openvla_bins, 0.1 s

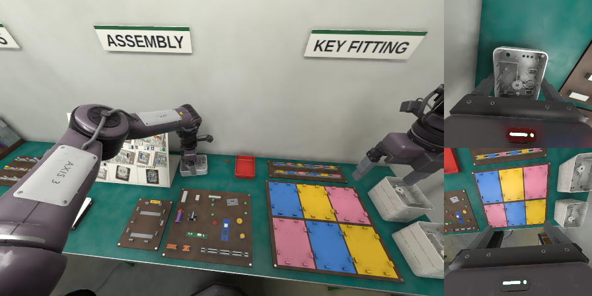R 393 71 407, 0 70 71, 99 8 -8, 110. L -135 74 796, 1 70 71, 12 71 -70, 94. Base. Camera 645, 0 -70 -71

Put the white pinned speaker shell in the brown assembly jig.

128 128 128 128 128 128 255 128 125 123 128 128 128 195 128 128 128
